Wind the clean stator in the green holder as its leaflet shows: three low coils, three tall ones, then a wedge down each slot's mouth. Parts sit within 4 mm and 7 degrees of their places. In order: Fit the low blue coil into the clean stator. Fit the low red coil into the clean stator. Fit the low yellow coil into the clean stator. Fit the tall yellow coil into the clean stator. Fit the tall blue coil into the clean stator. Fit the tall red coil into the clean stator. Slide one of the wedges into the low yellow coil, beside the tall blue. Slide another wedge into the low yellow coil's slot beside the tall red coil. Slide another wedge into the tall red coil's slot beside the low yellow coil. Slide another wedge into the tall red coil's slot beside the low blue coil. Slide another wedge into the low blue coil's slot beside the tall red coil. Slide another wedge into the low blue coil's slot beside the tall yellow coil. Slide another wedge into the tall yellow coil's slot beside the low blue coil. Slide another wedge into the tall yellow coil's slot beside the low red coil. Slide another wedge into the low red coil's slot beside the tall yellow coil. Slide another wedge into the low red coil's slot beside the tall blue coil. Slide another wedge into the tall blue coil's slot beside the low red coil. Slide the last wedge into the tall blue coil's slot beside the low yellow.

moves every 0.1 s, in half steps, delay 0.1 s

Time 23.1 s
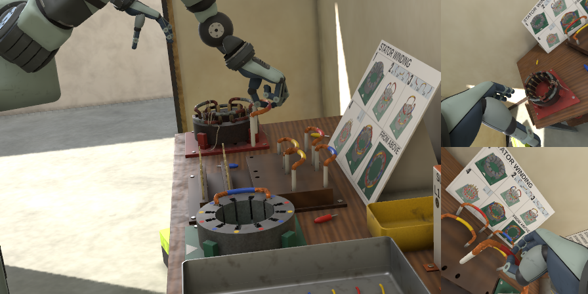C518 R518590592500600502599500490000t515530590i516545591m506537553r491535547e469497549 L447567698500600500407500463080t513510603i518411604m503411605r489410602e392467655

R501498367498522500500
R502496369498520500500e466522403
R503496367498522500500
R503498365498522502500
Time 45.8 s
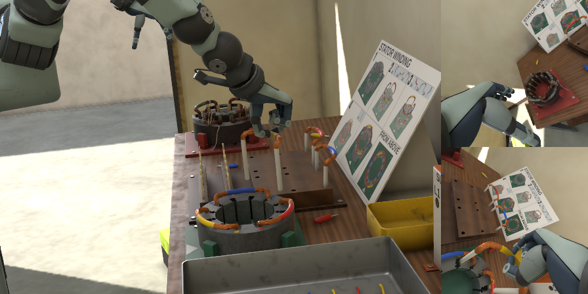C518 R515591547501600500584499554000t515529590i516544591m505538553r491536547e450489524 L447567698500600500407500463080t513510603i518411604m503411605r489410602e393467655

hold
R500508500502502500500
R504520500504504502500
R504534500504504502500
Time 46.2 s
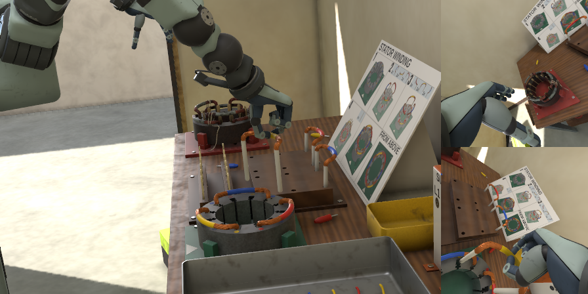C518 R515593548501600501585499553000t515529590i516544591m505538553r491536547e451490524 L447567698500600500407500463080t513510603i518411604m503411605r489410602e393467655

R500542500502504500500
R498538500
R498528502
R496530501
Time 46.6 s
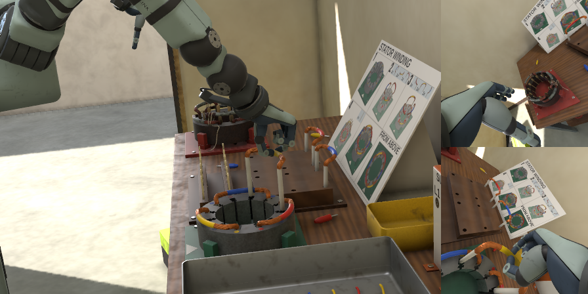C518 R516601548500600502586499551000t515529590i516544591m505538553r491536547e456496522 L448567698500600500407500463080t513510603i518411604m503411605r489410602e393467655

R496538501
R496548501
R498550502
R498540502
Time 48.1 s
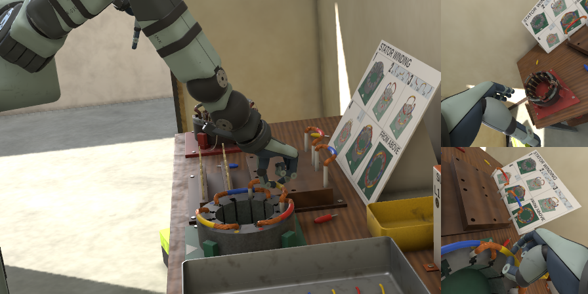C518 R516616548500600502586499551002t514527590i516545592m505538553r491536547e463508521 L447567698500600500407500463080t513510603i518411604m503411605r489410602e393467655

R498476500t500497500i499503500e489486495
R500456502t500493501i499509500m500499503r500499502
R514444520500506500500t500494500i499510500m500500505r500499504
R531442544500516500500t500497500m500500505r500499505
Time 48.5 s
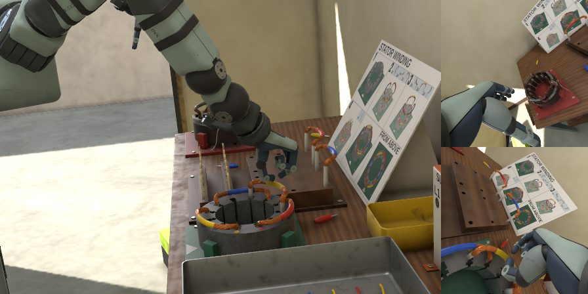C518 R516611548500600502586499551007t514524591i515549592m505538553r491535548e460504520 L447567698500600500407500463080t513510603i518411604m503411605r489410602e393467655

R555458573500524500500t500501500m500500505r500499505
R575480594498532502500i499501500m500499504r500499504
R582494605498536502500t500501500m500499504
R581500609500536500500
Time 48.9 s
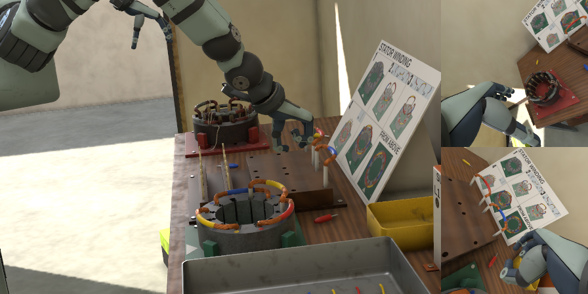C518 R528602562500600502593499536012t514522591i515556592m505537560r491534554e465499534 L447567698500600500407500463080t513510603i518411604m503411605r489410602e393467655

R574508598500532500500
R564518587500530500500
R545538562500522500500
R524554535500512498500
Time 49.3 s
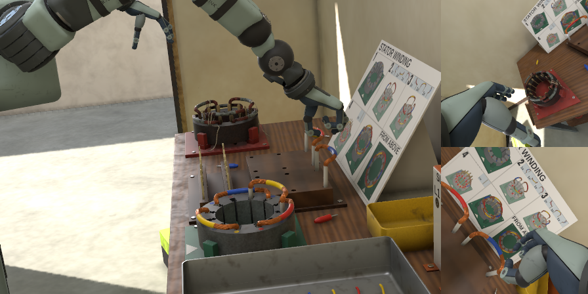C518 R544604582499600501599500514012t514522591i514556592m505536562r491533555e475507558 L448567698500600500407500463080t513510603i518411604m503411605r489410602e392467655

R508552515
R502538502
R498520498
R496508500500500500500
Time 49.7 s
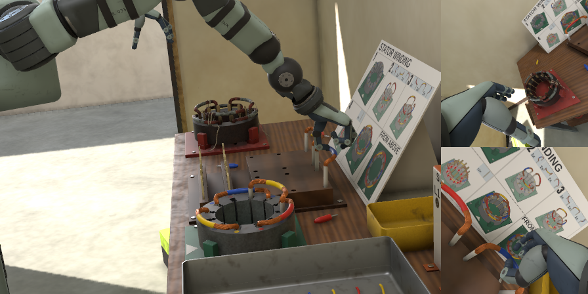C518 R549614589500600501600500506012t514522591i514556592m505536562r491533555e479517565 L447567698500600500407500463080t513510603i518411604m503411605r489410602e392467655

R496502500
hold
hold
hold
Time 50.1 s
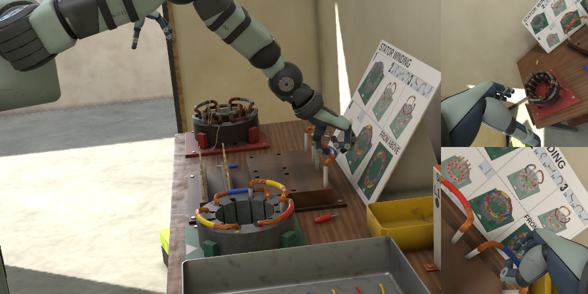C518 R549617589500600501600500506012t514522591i514556592m505536562r491533555e479518565 L447567698500600500407500463080t513510603i518411604m503411605r489410602e392467655

R498498500
hold
R498498500
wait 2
Rt500503500i500496500
Rt500505500i500495500
Ri501495500
Ri501495500
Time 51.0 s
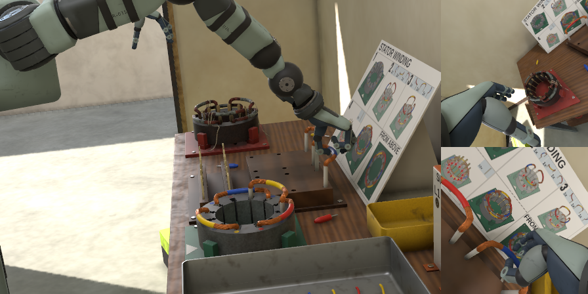C518 R549617588500600501600500506008t514524591i515554592m505536562r491533555e479518565 L447567698500600500407500463080t513510603i518411604m503411605r489410602e392467655

Ri501495500
Rt500498500i500495500
Rt500497500i500495500
Ri500495500
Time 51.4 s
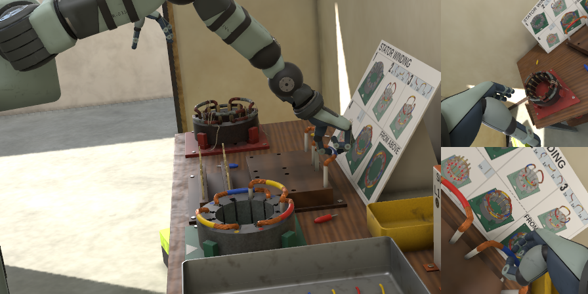C518 R549617588500600501600500506003t514527591i516549592m505536562r491533555e479518565 L447567698500600500407500463080t513510603i518411604m503411605r489410602e392467655

Rt500502499i500498499
Rt501509496i501494495m500500498r500501499
Rt502515493i503489491m500500497r500500498
Rt502517492i503486490r500500497
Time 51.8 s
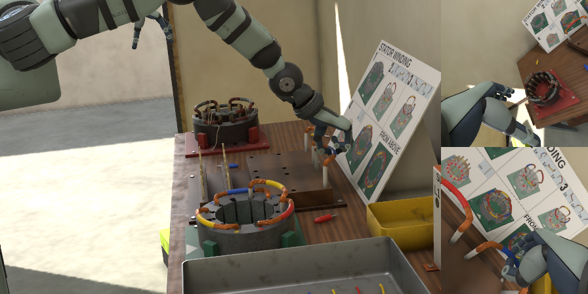C518 R549617588500600501600500506002t514526590i516545591m505536562r491534555e479518565 L447567698500600500407500463080t513510603i518411604m503411605r489410602e392467655

R498488500m500500497
R498472500i503486491r500500498
R498454500m500500497r500500498
R498442500t502515492i503486490r500500498
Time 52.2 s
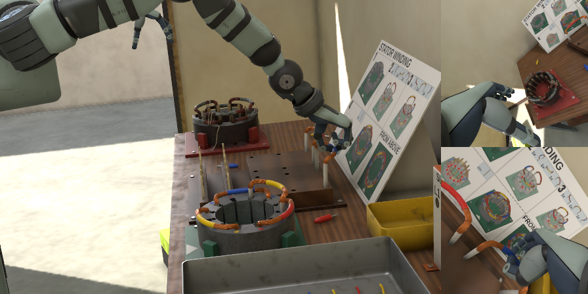C518 R549615588500600501600500506000t515529590i516544591m505536559r491534552e479516565 L447567698500600500407500463080t513510603i518411604m503411605r489410602e392467655

R498426500m500500497r500500498
R496408500
R491404491500506500500m500500498r500501498
R479414473500516500500
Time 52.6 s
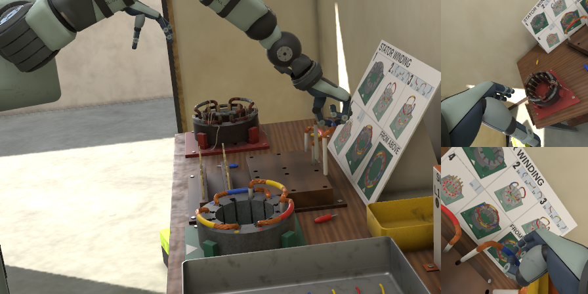C518 R550602588500600502600500506000t514529590i516544591m505537555r491534550e475505562 L447567698500600500407500463080t513510603i518411604m503411605r489410602e392467655

R462436447498532500500m500501498
R444464418498550502500
R432484401500562502500r500501499
R429494394500568502500e480478467
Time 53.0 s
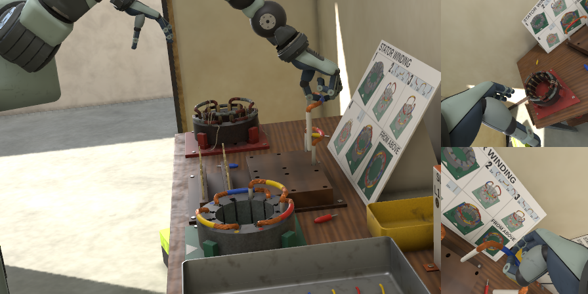C518 R542585577500600501598500482000t514529590i516544591m505537553r491535548e467493557 L447567698500600500407500463080t513510603i518411604m503411605r489410602e392467655

R427498392498568502500
R425498392498568502500
R427498394498568502500
R425498392498570502500
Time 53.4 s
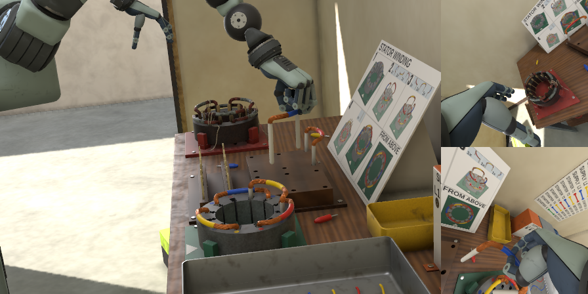C518 R526585554500600502577501436000t514529590i516544591m505537553r491536547e462488550 L447567698500600500407500463080t513510603i518411604m503411605r489410602e392467655

R425498392498570502500
R427498394498568502500
R432504401498562502500
R442512416500552502500
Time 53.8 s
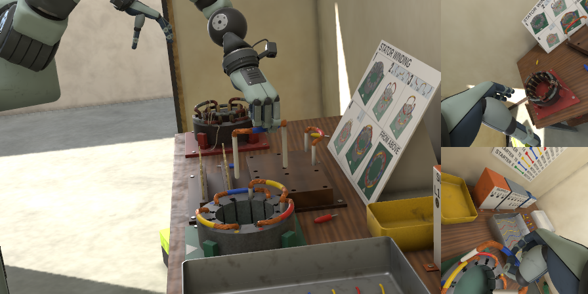C518 R512585534500600501541501409000t514529590i516544591m505537553r491536547e459487542 L447567698500600500407500463080t513510603i518411604m503411605r489410602e393467655

R457520440500538502500
R477526471498520500500
R491524491
R496514500500502500500
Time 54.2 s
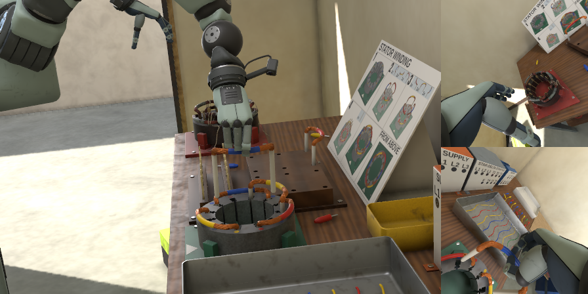C518 R501589517499600501506501400000t514529590i516544591m505537553r491536547e459490536 L447567698500600500407500463080t513510603i518411604m503411605r489410602e393467655

R496504501
R496500501
hold
hold
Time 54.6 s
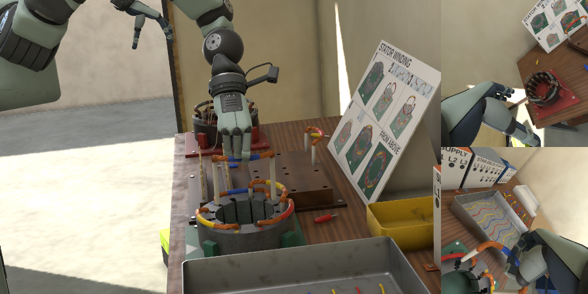C518 R501591517499600501505501400000t514529590i516544591m505537553r491536547e460491535 L447567698500600500407500463080t513510603i518411604m503411605r489410602e393467655

hold
hold
hold
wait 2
R496508503498500498500
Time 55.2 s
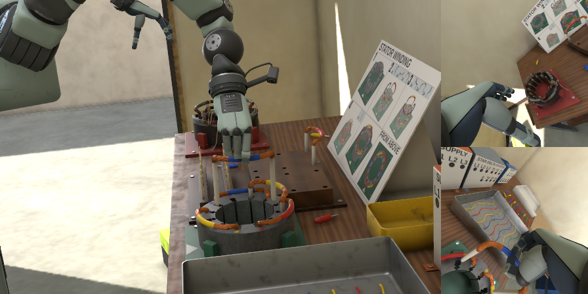C518 R501592517499600501506501400000t514529590i516544591m505537553r491536547e460491535 L447567698500600500407500463080t513510603i518411604m503411605r489410602e393467655

R493520505497498496500
R494532503499498496500
R496542503500500496500e523532497
R496538501e520530499
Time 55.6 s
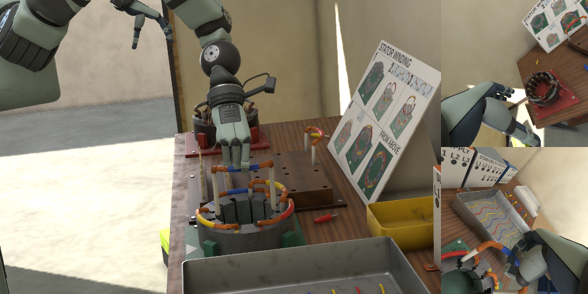C518 R500597517501600500506500400000t514529590i516544591m505537553r491536547e462494536 L447567698500600500407500463080t513510603i518411604m503411605r489410602e393467655

R498528502e516522502
R498530502e518524504
R496538501e523532507
R498546502e525538507
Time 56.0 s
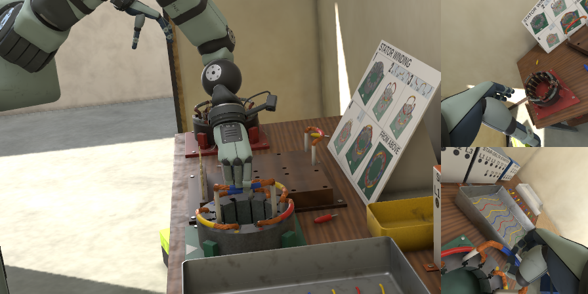C518 R500604517502600500506500400000t514529590i516544591m505537553r491536547e466500536 L447567698500600500407500463080t513510603i518411604m503411605r489410602e392467655

R500548502e525540509
R498540502e519534508
R496528501e513526506
R496512501e508514503
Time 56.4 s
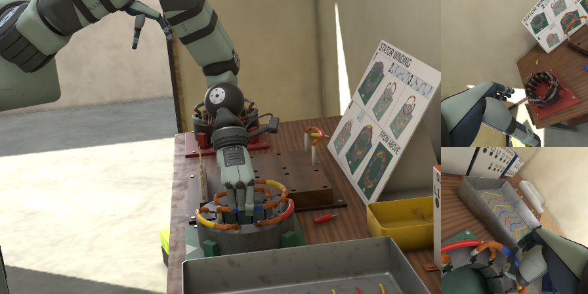C518 R500616517502600500506500400000t514529590i516544591m505537553r491536547e471507537 L448567698500600500407500463080t513510603i518411604m503411605r489410602e393467655

R498500502e504506502
R498498502
hold
Rt502512494i503489493
Rt501504498i501496498
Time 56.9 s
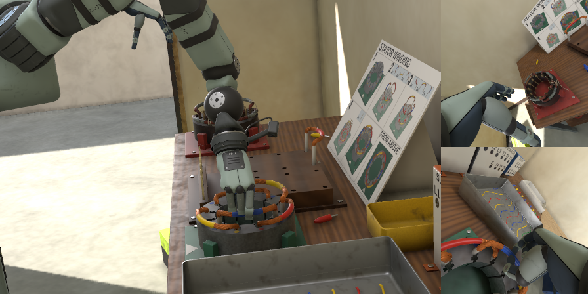C518 R500616518502600500506500400000t514529590i516544591m505537553r491536547e472509537 L447567698500600500407500463080t513510603i518411604m503411605r489410602e393467655

R498496502t500499500i501500500
R498496502i500501500
Rt500499500
R498496502i500501499
R498492502t500497500i499502499
